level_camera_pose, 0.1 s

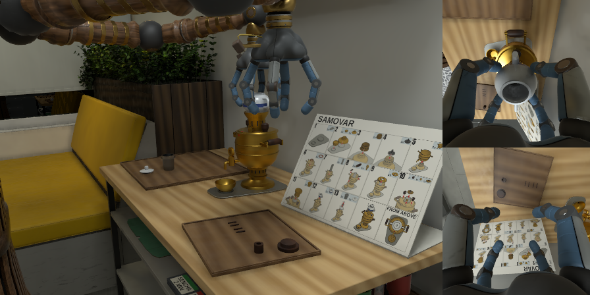R 135 125 974, 0 100 0, 31 0 95, 100, tips 0 -60 179, 60 0 179, 0 60 179, -60 0 179. L 113 155 1373, -1 100 0, 31 0 95, 90, tips 0 54 178, 55 -1 179, 0 -56 178, -54 -1 178. Base. Camera 451, -1 22 98, 100 4 0
R534531493500600500531500595100t500500500i500500500m500500500r500500500 L528539593499600500531500595090t500500500i500500500m500500500r500500500 B500500500

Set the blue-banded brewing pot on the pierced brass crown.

Rt500499500 L528538593499600500531500595098t500506500i505500499m500495500r495500500
